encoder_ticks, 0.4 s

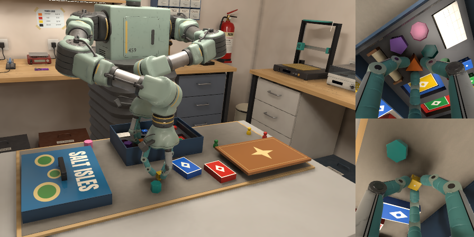R joints 82 28 -97 72 -122 92 22, 592 -192 33, 0 0 -100, -100 9 0, 21, tips 0 -17 147, 17 10 147, -16 9 147. L joints 87 -9 -105 83 -113 84 -119, 410 -161 56, -3 -8 -100, -99 13 2, 22, tips 0 20 146, 16 -9 146, -17 -9 146. Torso joints 415. Base. Camera 1250 -615 501, -76 54 -36, 56 82 6
2976,2361,942,2862,666,3096,2303,21,0,-17,147,17,10,147,-16,9,147,3043,1942,852,2992,759,2999,689,22,0,20,146,16,-9,146,-17,-9,146,415,0,0,2048

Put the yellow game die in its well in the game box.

2976,2361,942,2862,665,3095,2303,5,0,-15,146,11,7,144,-9,6,144,3054,1943,859,2998,766,3006,687,27,0,21,146,18,-10,146,-18,-10,146,415,0,0,2048
